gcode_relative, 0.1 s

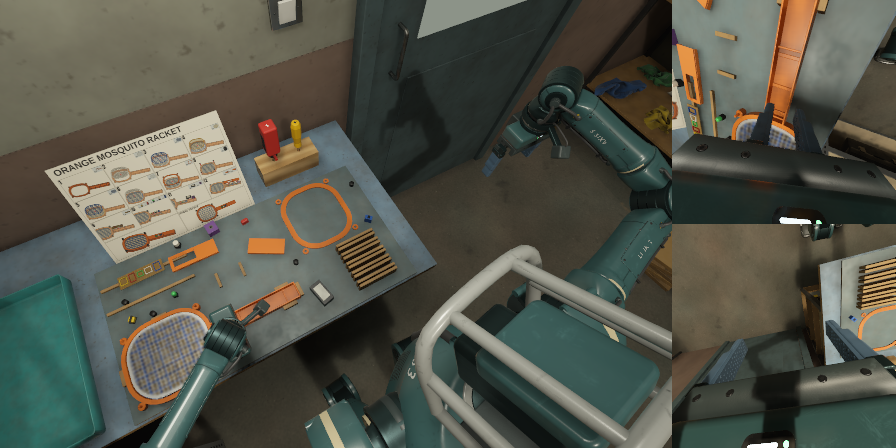R 382 -398 325, 0 0 -100, 0 100 0, 110. L 396 317 90, 34 0 -94, -94 1 -34, 28. Base. Camera 137 214 989, 38 -25 -89, -48 -87 3

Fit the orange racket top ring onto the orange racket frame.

T2 G91 G1 X8.2 Y-21.3 Z0.5 A0.1 B1.4 C0.0 S28.0
